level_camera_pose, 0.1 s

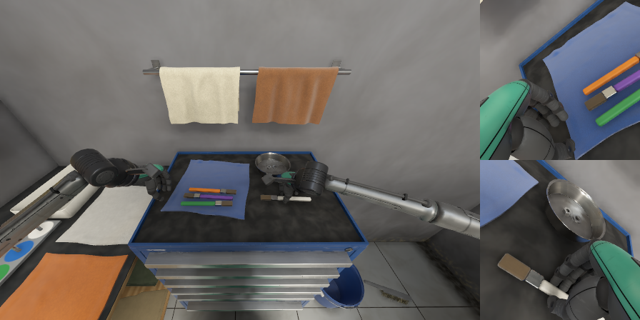R 159 455 375, -1 100 1, 4 -1 100, 11, tips 14 32 124, 21 57 125, 4 58 125, -12 57 121, -28 55 109. L -245 398 344, 9 100 0, -10 1 -100, 26, tips 15 -26 124, 21 -67 126, 4 -67 126, -12 -68 122, -28 -69 109. Base. Head 0 36. Camera 579, 0 61 79, 100 0 0
R540614344499600501504499600011t500500500i500500500m500500500r500500500l500500500 L439599336509600500490501400026t500500500i500500500m500500500r500500500l500500500 B500500500 E500500

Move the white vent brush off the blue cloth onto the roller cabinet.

R539614344499600500504500600000t500509498i499492497m500498499r500499499 L439599336509600500490501400025t500501500 E499500
